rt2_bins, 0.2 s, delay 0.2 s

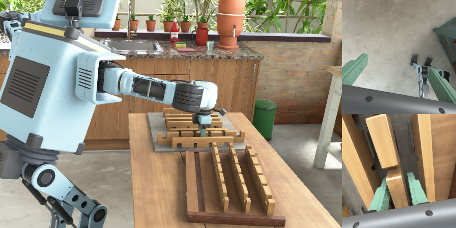R 421 -465 32, 0 0 -100, -67 -74 0, 32. L 409 437 241, 0 0 -100, 0 -100 0, 110. Base. Camera -777 -1239 706, 73 58 -37, 64 -77 5

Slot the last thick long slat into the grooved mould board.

0 128 128 128 128 128 128 255 128 128 128 128 128 128 0 128 128 128
